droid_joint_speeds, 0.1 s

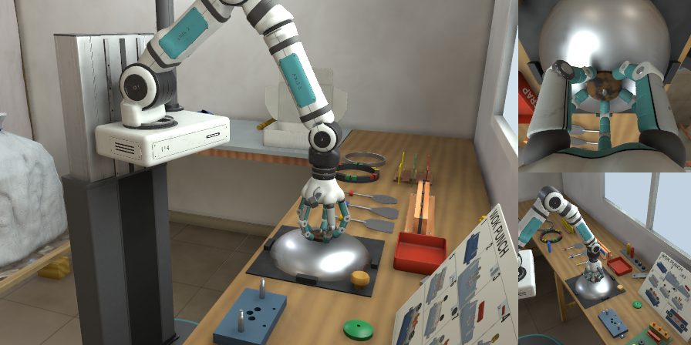R joints -17 40 113 0 27 -125, 517 139 65, 0 0 -100, -78 62 0, 51, tips 0 -34 146, 31 -10 146, 19 27 146, -19 27 146, -35 -11 146. Torso joints 711. Base. Camera 1032 -853 578, -55 78 -31, 81 58 1

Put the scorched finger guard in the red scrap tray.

[0.00, -0.02, 0.02, 0.00, 0.00, 0.00, 0.77, 0.000, 0.000, 0.000, 0.018, -0.004, 0.016, 0.014, 0.022, 0.006, -0.008, 0.007, 0.009, -0.010, 0.000, 0.000, 0.000, 0.000, 0.000, 0.00]
